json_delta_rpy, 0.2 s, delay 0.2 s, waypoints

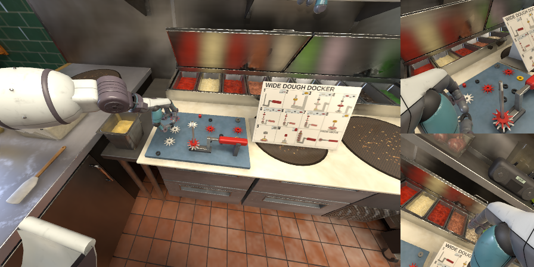R 682 -124 1461, 0 0 -100, 100 0 0, 119, tips 21 -14 152, 30 130 154, 6 130 155. L 554 251 1064, -1 -31 -95, -98 17 -4, 5, tips 25 -38 133, 28 -73 135, 9 -54 80. Base. Head 14 48. Camera 156 20 1500, 65 17 -74, 25 -97 0

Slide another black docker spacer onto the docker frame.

{"right": {"position": {"x": 0.3, "y": -0.6, "z": 0.1}, "rotation": {"roll": 0.0, "pitch": -0.2, "yaw": 0.0}}, "left": {"position": {"x": 2.6, "y": -80.0, "z": 45.2}, "rotation": {"roll": -0.6, "pitch": 0.3, "yaw": -3.0}, "grip": 0.00, "thumb": {"thumb_x": 0.6, "thumb_y": -7.8, "thumb_z": -3.2}, "index": {"index_x": 1.1, "index_y": 7.7, "index_z": -4.0}, "middle": {"middle_x": 0.0, "middle_y": -1.4, "middle_z": -1.0}}, "base": {"forward": -0.5, "left": -0.3, "turn_left": 0.0}, "head": {"pan": 0.0, "tilt": -0.2}}
